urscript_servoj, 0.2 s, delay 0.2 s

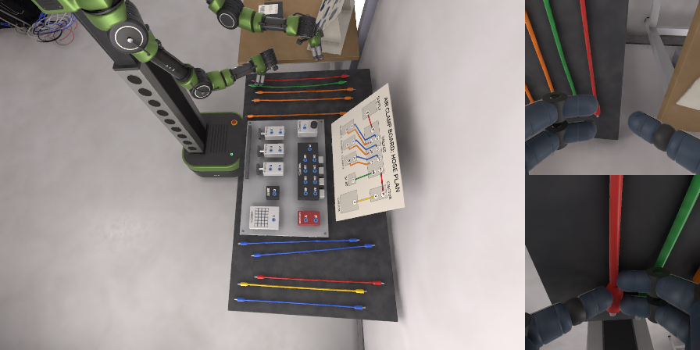R joints -28 13 75 41 -90 119, 411 51 826, -33 -9 -94, 12 -99 5, 4, tips 0 -9 127, 12 12 130, -12 12 132. L joints -17 38 56 -40 -86 -70, 743 99 941, 34 -8 -94, 8 100 -6, 24, tips 0 21 130, 12 -20 131, -12 -20 131. Torso joints 700. Base. Camera 610 -916 2014, -12 33 -94, 99 4 -11
servoj([-0.4925, 0.2353, 1.3121, 0.7200, -1.5708, 2.0727]) # right
rq_move(248) # right
set_thumb([0.000, -0.009, 0.127]) # right
set_index([0.012, 0.012, 0.130]) # right
set_middle([-0.012, 0.012, 0.132]) # right
servoj([-0.2920, 0.6622, 0.9806, -0.7008, -1.4923, -1.2202]) # left
rq_move(207) # left
set_thumb([0.000, 0.021, 0.130]) # left
set_index([0.012, -0.020, 0.131]) # left
set_middle([-0.012, -0.020, 0.131]) # left
set_torso([0.700])
set_base([0.000, 0.000, 0.0000])

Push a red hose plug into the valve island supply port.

servoj([-0.5858, 0.0346, 1.6035, 0.7195, -1.5943, 2.1799]) # right
rq_move(255) # right
set_thumb([0.000, -0.002, 0.123]) # right
set_index([0.012, 0.005, 0.126]) # right
set_middle([-0.012, 0.003, 0.126]) # right
servoj([-0.3124, 0.6382, 0.9899, -0.7044, -1.4939, -1.1949]) # left
